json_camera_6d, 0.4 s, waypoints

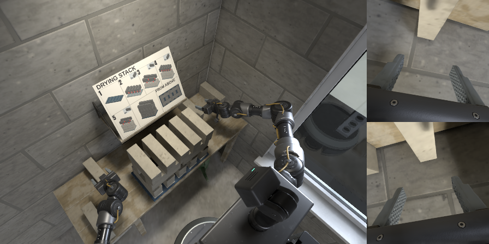R 119 -119 1505, -59 -24 77, -75 53 -40, 74. L -431 279 1202, -64 -19 75, -69 59 -43, 74. Base. Camera 2068, 5 -56 -83
{"right": {"position": [0.119, -0.119, 1.505], "rotation": [0.311, 0.814, 0.490, -0.748, 0.528, -0.403], "gripper": 0.074}, "left": {"position": [-0.431, 0.279, 1.202], "rotation": [0.352, 0.787, 0.507, -0.685, 0.586, -0.433], "gripper": 0.074}, "base": [0.000, 0.000, 0.000]}

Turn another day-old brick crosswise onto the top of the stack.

{"right": {"position": [0.116, -0.082, 1.560], "rotation": [0.312, 0.814, 0.489, -0.748, 0.528, -0.403], "gripper": 0.074}, "left": {"position": [-0.435, 0.315, 1.256], "rotation": [0.352, 0.786, 0.507, -0.685, 0.586, -0.433], "gripper": 0.074}, "base": [0.000, 0.000, 0.000]}
